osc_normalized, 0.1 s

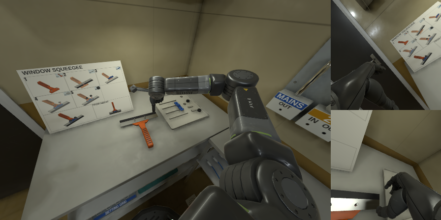R 538 -342 872, 1 -1 -100, 79 -61 1, 37, tips 15 8 124, 15 76 126, 6 44 74, -10 40 66, -21 39 59. L 529 271 960, 53 -4 -85, -85 7 -53, 96, tips 15 12 123, 21 -106 124, 4 -106 125, -13 -107 122, -28 -104 102. Base. Head -39 36. Camera 125 -54 1300, 55 -50 -67, -62 -78 8

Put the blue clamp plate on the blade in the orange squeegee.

[-0.014, -0.064, -0.002, 0.003, -0.004, -0.111, 0.48, 0.000, 0.020, -0.001, 0.000, -0.007, 0.000, 0.000, 0.000, 0.000, 0.000, 0.000, 0.000, 0.000, 0.000, 0.000, 0.000, 0.000, 0.000, 0.000, 0.000, 0.000, -1.00, 0.000, 0.000, 0.000, 0.000, 0.000, 0.000, 0.000, 0.000, 0.000, 0.000, 0.000, 0.000, 0.000, 0.000, 0.000, 0.000, 0.000, 0.000, 0.000, 0.000]
